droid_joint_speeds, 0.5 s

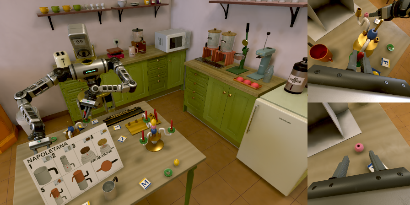R joints 52 69 -70 86 -131 31 39, 570 -447 71, 73 -5 -68, -7 -100 0, 56. L joints 66 10 -79 108 -142 68 46, 418 -148 171, 45 -57 -69, -77 -63 2, 11. Torso joints 418. Base. Camera 1516 -182 914, -74 39 -55, 49 87 -3

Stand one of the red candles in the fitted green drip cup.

[0.00, 0.01, 0.00, 0.01, -0.01, 0.01, 0.01, 0.50, 0.07, -0.05, 0.03, -0.03, 0.10, 0.09, -0.03, 1.00, 0.000, 0.000, 0.000, 0.000]
